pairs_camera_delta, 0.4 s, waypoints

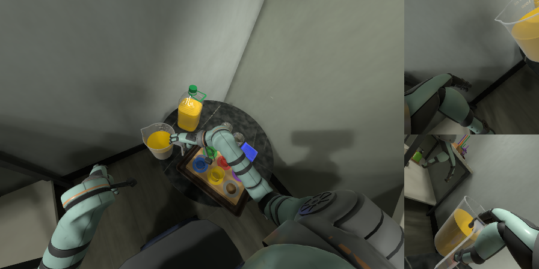R -102 48 574, -50 41 76, -83 -49 -27, 51, tips 13 7 105, 17 71 106, 3 69 106. L -317 157 466, -16 54 83, 65 69 -32, 81, tips 13 10 103, 18 -89 104, 3 -89 105. Base. Head -29 39. Camera 1172, 17 -54 -83

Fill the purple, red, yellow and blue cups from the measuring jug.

R: position x=-1 y=-1 z=-4 rotation rx=+0.5 ry=-1.7 rz=+0.7 grip=-15 thumb thumb_x=+3 thumb_y=+36 thumb_z=-8 index index_x=+0 index_y=-8 index_z=+0 middle middle_x=+0 middle_y=-10 middle_z=-3 | L: position x=+0 y=+0 z=+0 rotation rx=+0.0 ry=+0.0 rz=+0.0 | base forward=+0 left=+0 turn_left=+0.0 | head pan=+0.2 tilt=+0.1
